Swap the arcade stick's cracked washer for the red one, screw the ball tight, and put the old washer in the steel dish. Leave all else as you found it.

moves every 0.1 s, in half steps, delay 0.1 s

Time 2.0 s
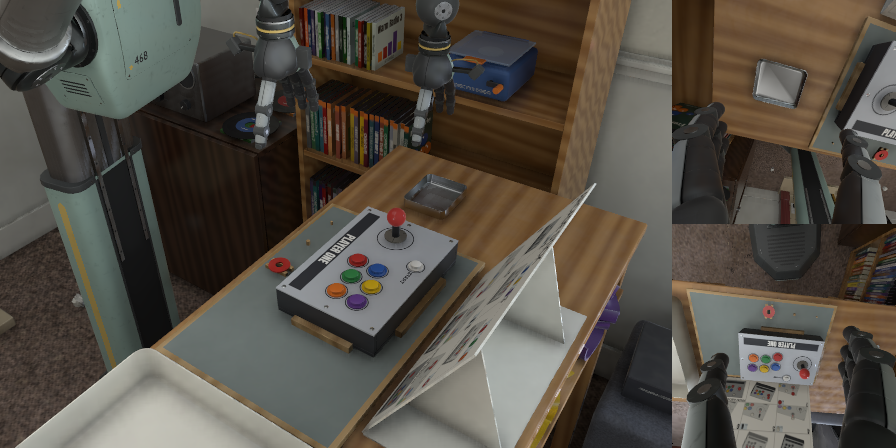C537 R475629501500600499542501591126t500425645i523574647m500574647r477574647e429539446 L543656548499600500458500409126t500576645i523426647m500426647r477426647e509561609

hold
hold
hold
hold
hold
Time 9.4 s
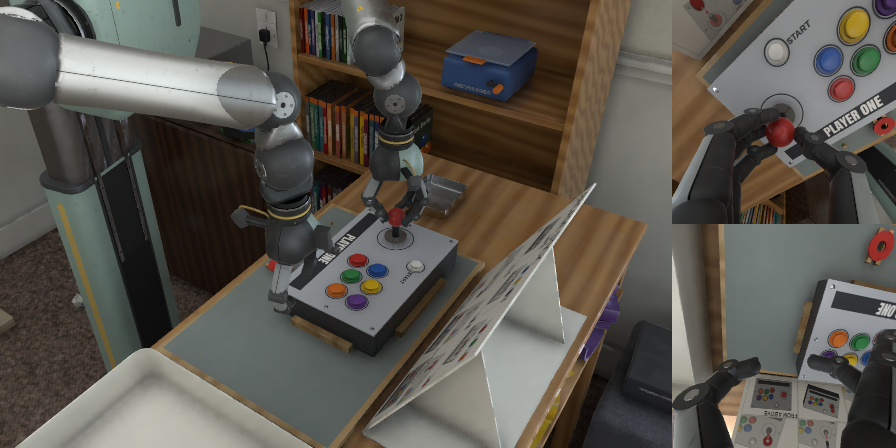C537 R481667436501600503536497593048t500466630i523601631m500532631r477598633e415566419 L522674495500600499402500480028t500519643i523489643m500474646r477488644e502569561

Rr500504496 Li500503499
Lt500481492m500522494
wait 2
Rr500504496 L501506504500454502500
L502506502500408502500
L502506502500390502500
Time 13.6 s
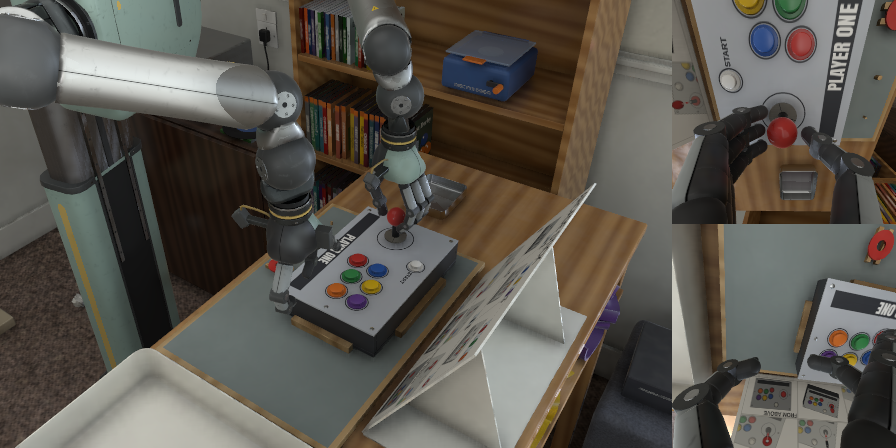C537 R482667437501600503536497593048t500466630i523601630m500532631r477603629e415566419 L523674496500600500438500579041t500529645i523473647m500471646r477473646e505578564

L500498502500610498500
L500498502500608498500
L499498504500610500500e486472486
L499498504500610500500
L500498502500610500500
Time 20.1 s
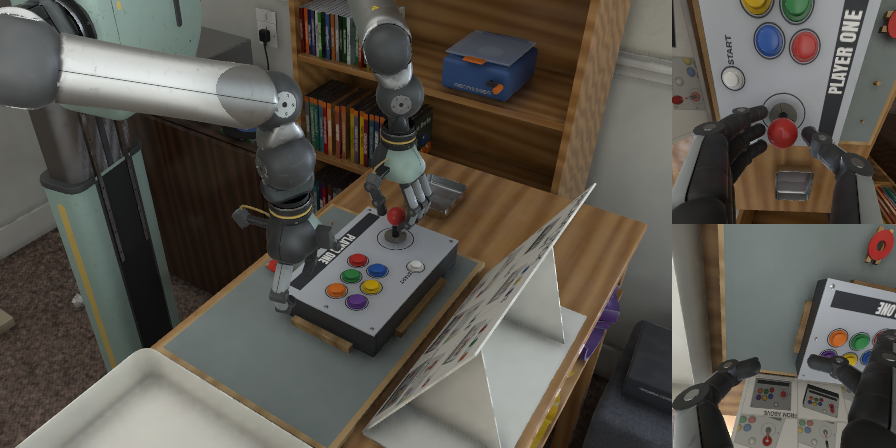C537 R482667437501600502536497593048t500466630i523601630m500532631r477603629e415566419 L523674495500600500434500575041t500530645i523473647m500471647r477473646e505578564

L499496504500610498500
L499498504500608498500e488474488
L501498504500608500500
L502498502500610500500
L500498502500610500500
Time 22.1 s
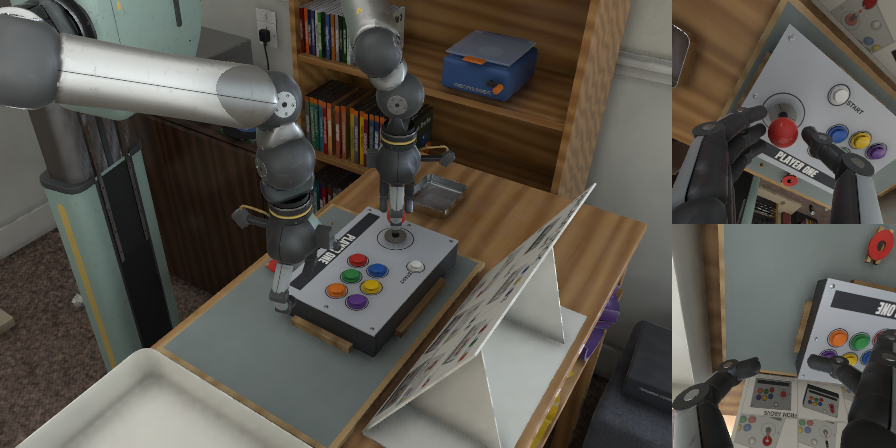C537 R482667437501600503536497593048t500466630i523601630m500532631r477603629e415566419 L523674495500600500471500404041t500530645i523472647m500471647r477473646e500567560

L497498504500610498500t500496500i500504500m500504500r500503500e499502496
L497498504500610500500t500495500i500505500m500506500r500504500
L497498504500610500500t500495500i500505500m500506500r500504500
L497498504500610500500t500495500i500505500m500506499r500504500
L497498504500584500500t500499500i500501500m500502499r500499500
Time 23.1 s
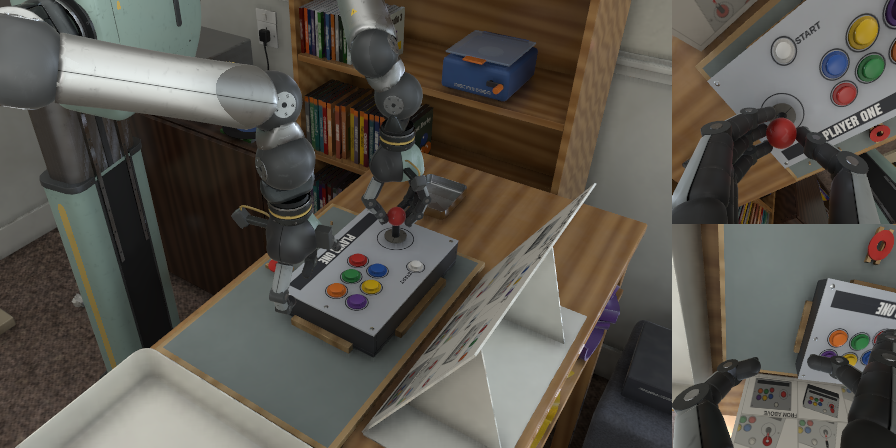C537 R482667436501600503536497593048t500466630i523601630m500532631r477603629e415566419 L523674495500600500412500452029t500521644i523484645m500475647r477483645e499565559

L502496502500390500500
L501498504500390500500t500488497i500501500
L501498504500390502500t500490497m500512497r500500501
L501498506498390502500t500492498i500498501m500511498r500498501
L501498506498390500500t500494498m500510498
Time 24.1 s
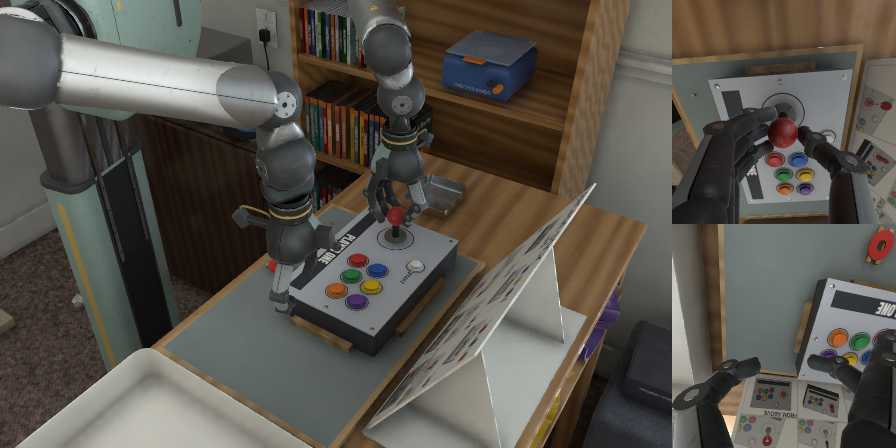C537 R482667436501600503535497593048t500466630i523601630m500532631r477603629e415566419 L524674495500600500590500456030t500523645i523482646m500476647r477481646e505578563

L499498506500390500500t500496499i500499500e498500498
L499498506500390500500e499504496
L497498506500392500500e499504496
L497498506500392500500t500495498e499506496
L497498504498390500500e497500493
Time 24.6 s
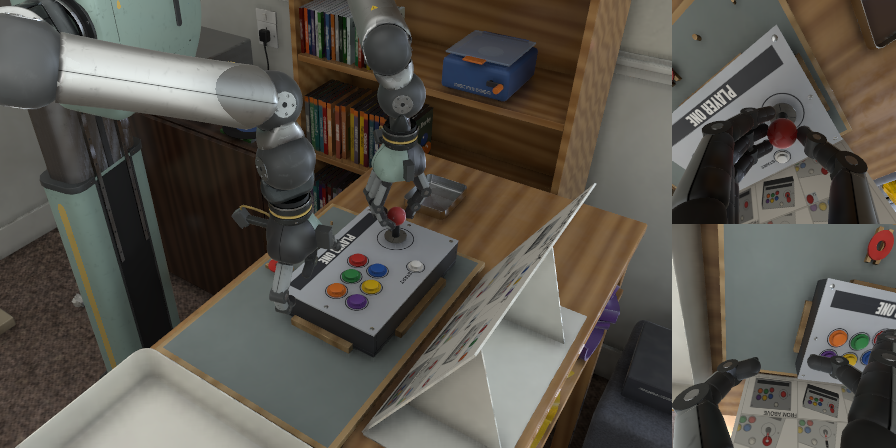C537 R482667436501600503536497593048t500466630i523601630m500532631r477603629e415566419 L524674495500600501583500555030t500523645i523482646m500475647r477480646e505578563

L497498504498390500500e498500498
L497498504498392502500m500508498e500506498
L497498504498390502500t500494499i500501500m500509498r500501500e499506494
L497498504500390500500e497500493
L495498503500392500500t500494498r500501499e497500493
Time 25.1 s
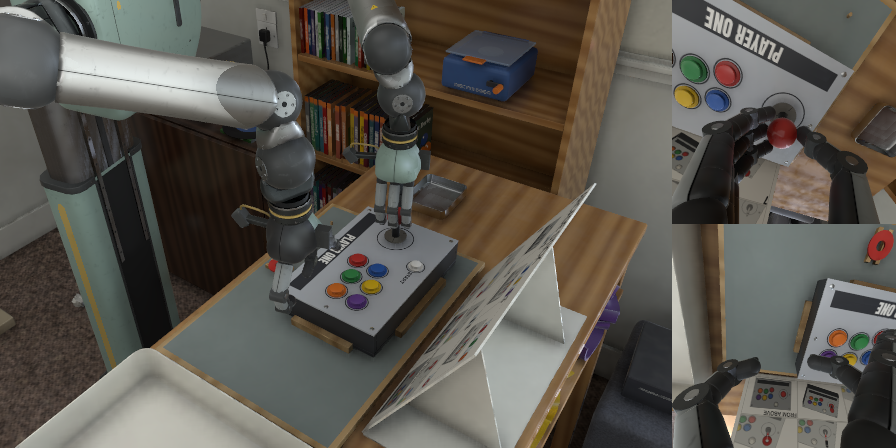C537 R482667437501600503536497593048t500466630i523601630m500532631r477603629e415566419 L523674496500600500495500600030t500522645i523482646m500475647r477481646e505578564

L496498501498390500500t500494498i500501500e499502496
L498498502498388500500t500495499m500508498e499504496
L498498502500392502500t500497499m500504499
L498498502500392502500t500499500i500499500m500499500r500500501e502522498
L498498502500414500500t500501500r500499501
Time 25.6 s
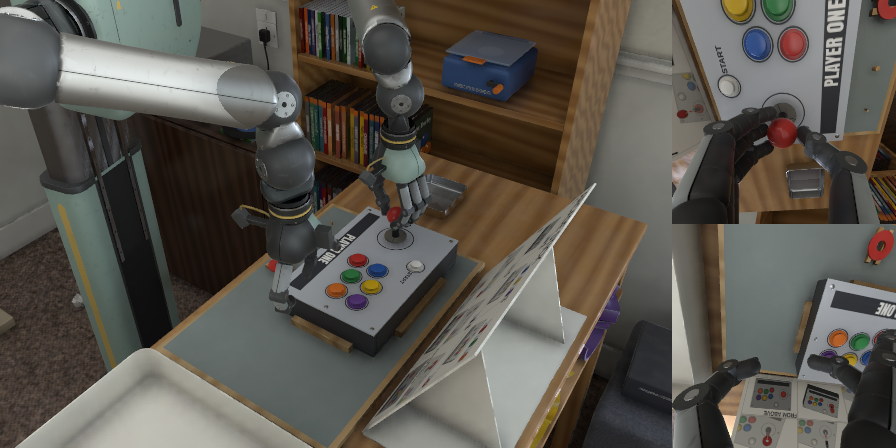C537 R482667436501600503536497593048t500466630i523601630m500532631r477603629e415566419 L523674495499600500412499548032t500523645i523483646m500474648r477481646e505580564

L497498504500458498500i500498500m500499500r500498501
Lt500501500i500498500m500499500r500498500
Lt500501500i500498500m500499500r500498500
L500498502t500505500i500494500m500495500r500495500
Li500492500m500496499r500493500
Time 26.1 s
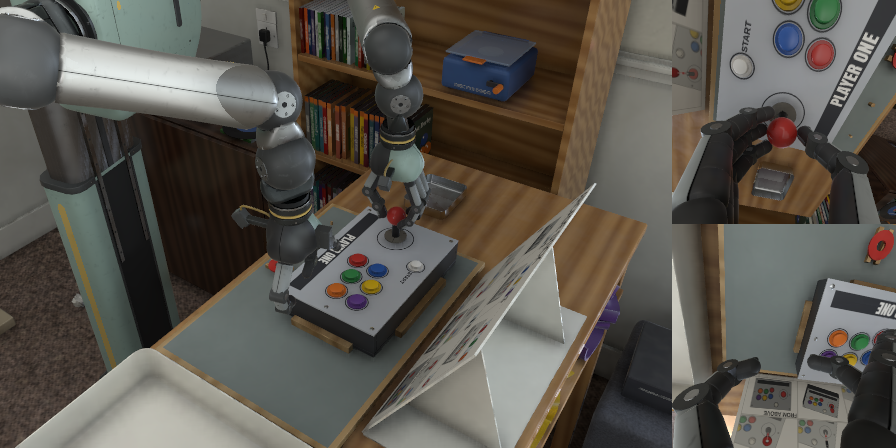C537 R482667436501600503536497593048t500466630i523601630m500532631r477603629e415566419 L523674495500600500408500539038t500526645i523478646m500471648r477477646e506581564

Lm500498499
Lm500501499
L497498504498524500500i500498501m500502500
L497498504500568500500t500501500r500499500
L499498504500600500500e491476491
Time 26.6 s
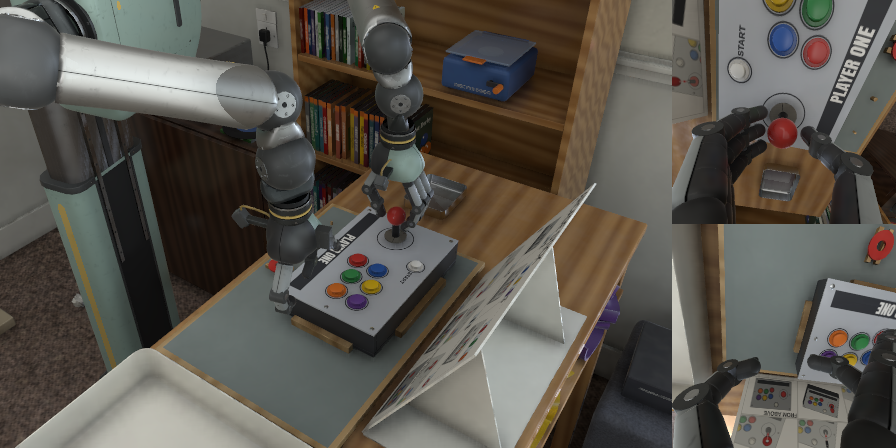C537 R482667437501600502536497593048t500466630i523601630m500532631r477603629e415566419 L523674495500600500426500567040t500529645i523472647m500471647r477473646e505580564

L501498504500610500500m500501500
L501498504500610500500
L499498504500610500500e489474490
L499498504500608500500
L499498504500608498500
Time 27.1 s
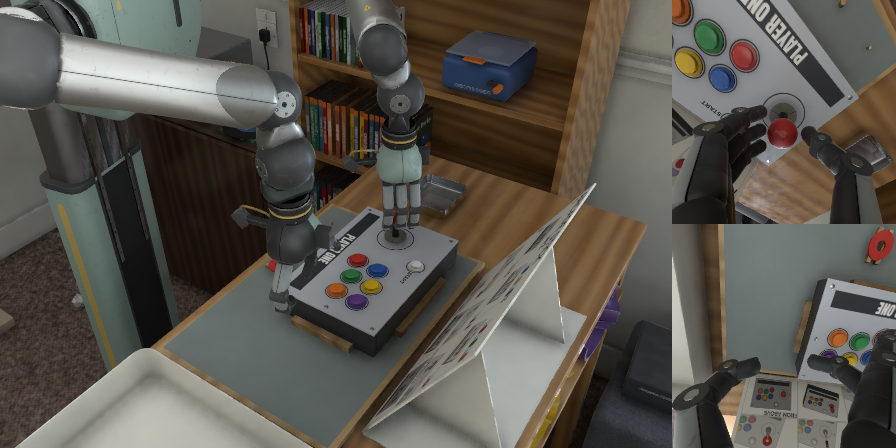C537 R482667437501600503536497593048t500466630i523601630m500532631r477603629e415566419 L523674496500600500511500599040t500529645i523472647m500472647r477472646e503572562

L500498502500610498500e484476484
L502498502500610500500
L500498502500610500500e495500491
L500498502500608500500e501510496
L502500502500608500500e499506494
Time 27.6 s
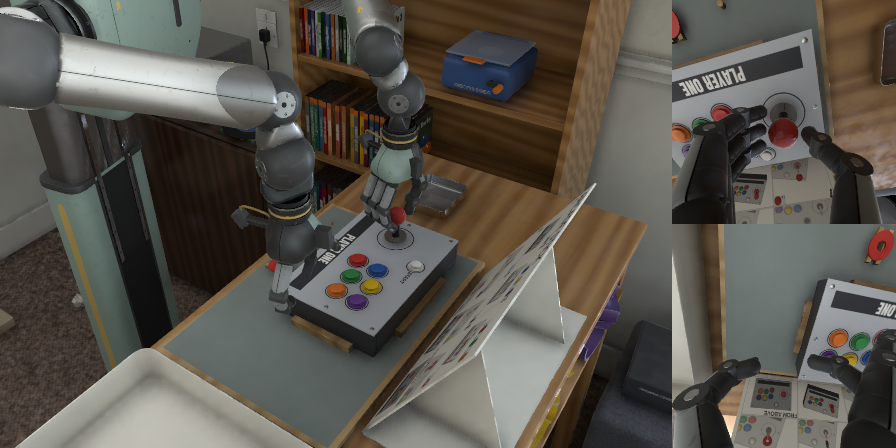C537 R482667436501600503536497593048t500466630i523601630m500532631r477603629e415566419 L524674495499600500591500541040t500529645i523472647m500472647r477472646e501568561

L500498502500608498500e497504492
L498498502500610498500e499506494
L496498501500610500500e497504493
L498498502500610500500e497502493
L497500504500610498500e499506494
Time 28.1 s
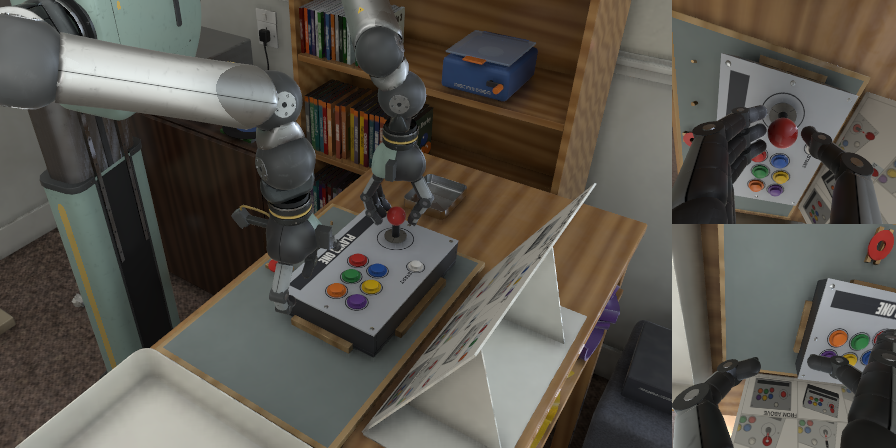C537 R482667436501600503536497593048t500466630i523601630m500532631r477603629e415566419 L524674495500600500575500434040t500529645i523472647m500472647r477472646e501567560

L497498504500608498500e501506496
L497498504500608500500e501508496
L498498502500610500500e499504496
L495500503500610500500e497502493
L495498503500608498500e499502496
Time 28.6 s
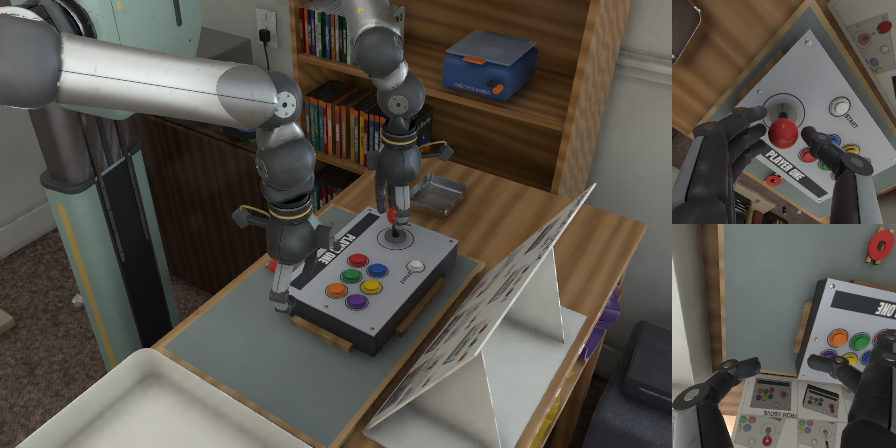C537 R482667437501600502536497593048t500466630i523601630m500532631r477603629e415566419 L523674495500600500492500400040t500529645i523472647m500472647r477472646e501567560

L497498504500610498500e499504496
L497498504500610500500t500496500i500504500m500504500r500503501e499502496
L497498504500610500500t500494500i500506500m500505500r500504501e497498495
L499498504500610500500m500505500r500505500
L497498504500610500500t500495500i500505500m500502500r500506500
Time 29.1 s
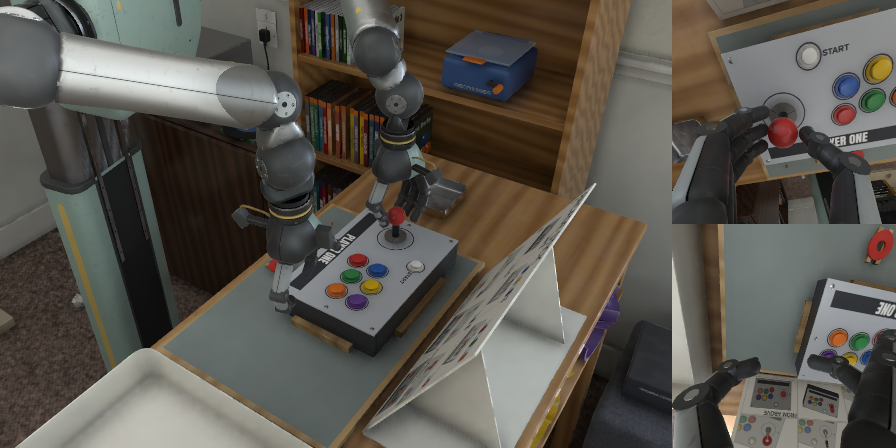C537 R482667437501600502536497593048t500466630i523601630m500532631r477603629e415566419 L523674495500600500409500457033t500525645i523477647m500475647r477476647e500565560

L497498504500584500500t500495498i500502499m500503499r500503499
L497498504500540500500t500489496i500504498m500506498r500504498
L499498504498484500500t500487495i500505498m500509497r500505498
L500498502498432500500t500490497i500503499r500503499
L502496502500400500500t500489496i500504499m500511497r500504499
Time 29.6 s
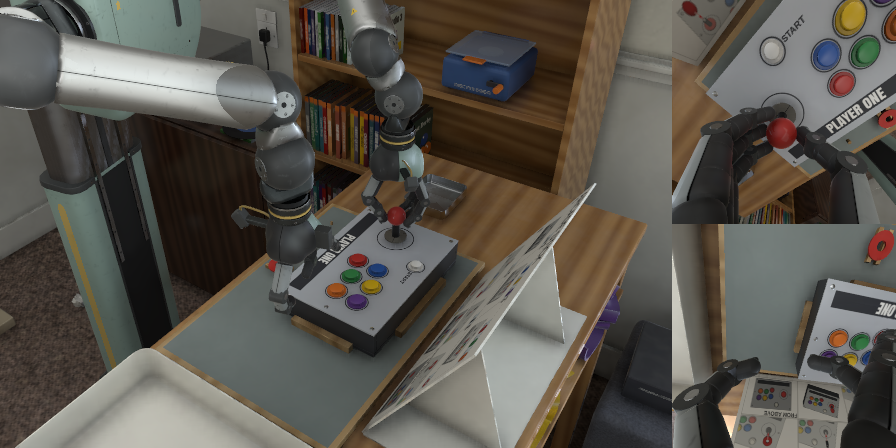C537 R482667436501600503536497593048t500466630i523601630m500532631r477603629e415566419 L523674495500600500404500472029t500522644i523483645m500475647r477482645e499564559

L502498502500390500500t500490497
L502498502500390500500i500502500m500511498r500502500
L501496504500390500500t500491497
L501498504500390500500i500499501m500510498r500499501
L501498504498392500500t500492498
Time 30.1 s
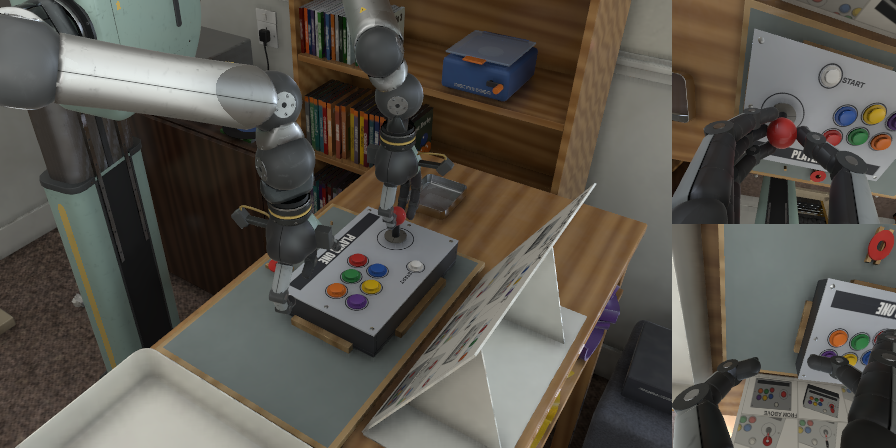C537 R482667436501600503536497593048t500466630i523601630m500532631r477603629e415566419 L523674494500600500487500401029t500522644i523484645m500475647r477484645e503573561

L501498506498392500500t500493498i500498500m500508498r500498500e506522501
L501498506500390502500t500494498m500507498r500498500
L501498506500392502500t500494498i500498500
L501498506500392500500e502518498
L499498506500390500500m500507498e499504496
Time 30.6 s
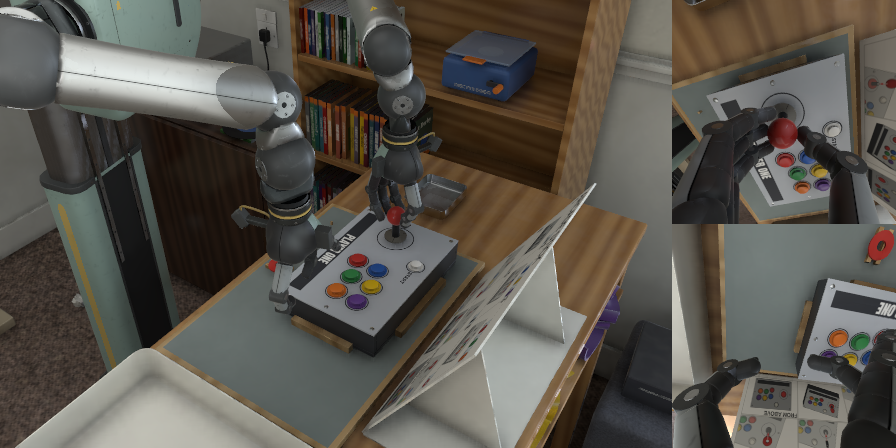C537 R482667436501600503536497593048t500466630i523601630m500532631r477603629e415566419 L524674495500600500578500438030t500523645i523482645m500475647r477482645e505578563

L499498506500388500500t500493498i500500501m500508498e497496495
L499498506500390500500t500492498i500501500e498502498
L499498506500390500500m500509498r500501500e498502498
L497498506498390500500e498498498
L497498506498390500500e500500500
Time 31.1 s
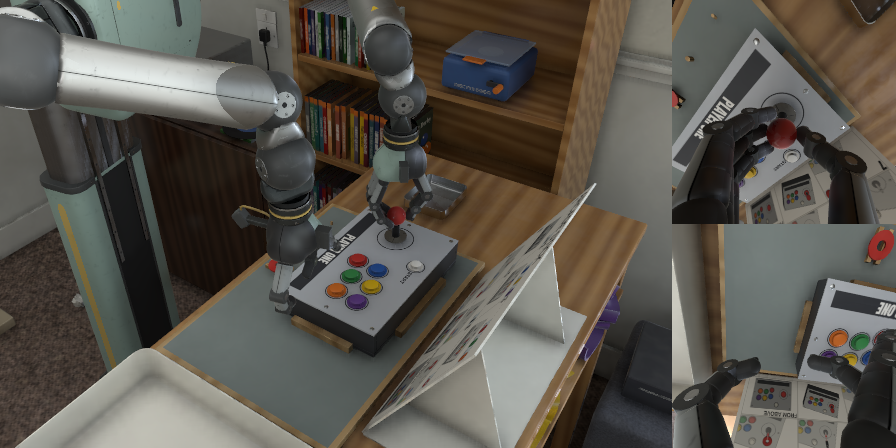C537 R482667436501600503535497593048t500466630i523601630m500532631r477603629e415566419 L524674495500600500593500537030t500522645i523483645m500475647r477483645e505578563

L497498506500390502500e499506496
L495498505500390502500t500495498m500508498r500499500e499504496
L495498503500390500500i500499500e498500498
L495498503500392500500t500496499e498500498
L495498503500390500500e497502493
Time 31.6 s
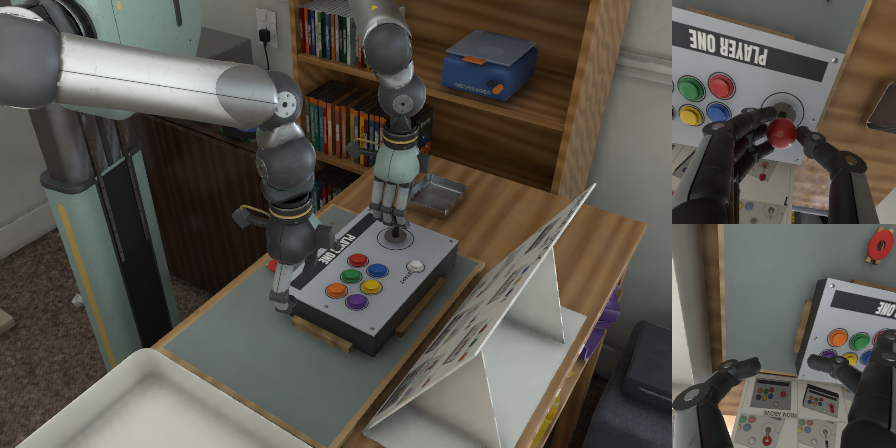C537 R482667437501600503535497593048t500466630i523601630m500532631r477603629e415566419 L524674496500600500525500597030t500522645i523483645m500475647r477482645e505577564

L496498501498390500500t500495499m500509498e499502496
L496498501498390500500t500497499m500504499e499504496
L498498502498390500500t500499500m500499500e497500493
L498498502500416500500t500500499
L498498502500460500500t500501500i500499500m500499500r500499500
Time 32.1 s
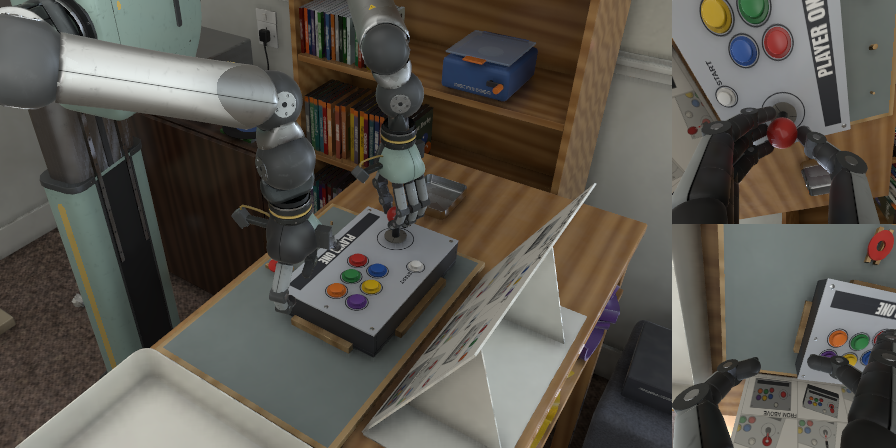C537 R482667437501600502536497593048t500466630i523601630m500532631r477603629e415566419 L523674496500600500435500576032t500523645i523482645m500474647r477482645e505577563

Li500498500m500499500r500498500
Lt500501500i500498500m500498500r500498500
Lt500505500i500494500m500495500r500494500
Lt500507500i500493501m500497500r500493501
L499498504500516500500t500505500i500493501m500499500r500494501
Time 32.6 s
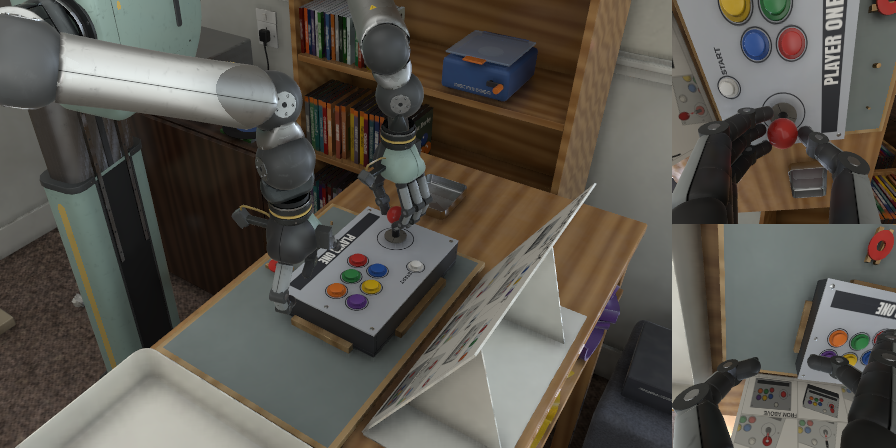C537 R482667436501600503536497593048t500466630i523601630m500532631r477603629e415566419 L523674495500600500433500574041t500529645i523476646m500470647r477475646e505578564

L499498504500560500500m500502500r500496501e493484493
L499498504500596500500
L499496504500608500500
L499498504500610500500m500501499r500499500e488472488
L500498502500610500500
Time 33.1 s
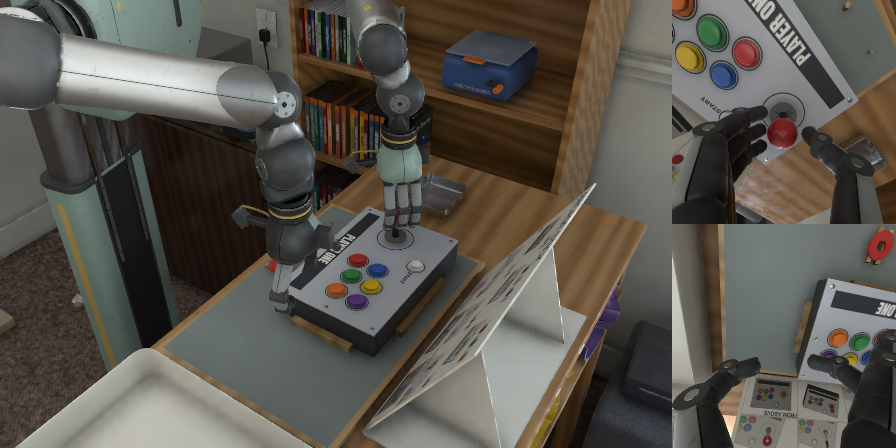C537 R482667437501600503536497593048t500466630i523601630m500532631r477603629e415566419 L523674496500600500517500598040t500530645i523473646m500472647r477473647e503571562

L502498502500608500500
L501500504500608500500
L500498502500610500500e495500493
L498498502500610498500e501510496
L500498502500610498500e499506496
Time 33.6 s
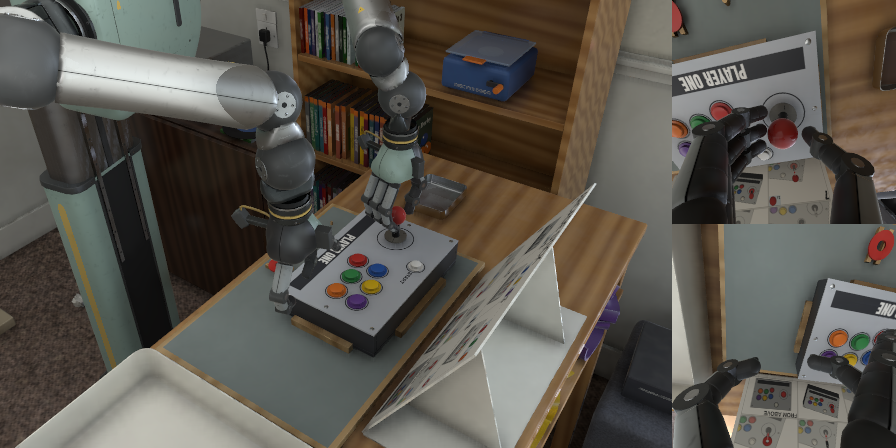C537 R482667436501600502536497593048t500466630i523601630m500532631r477603629e415566419 L524674495500600500594500535040t500530645i523473646m500472646r477472647e501568561

L500498502500610500500e497502493
L498498502500610500500e497504492
L498498502500608498500e497504492
L498500502500610498500e497502493
L498498502500610500500e499506494
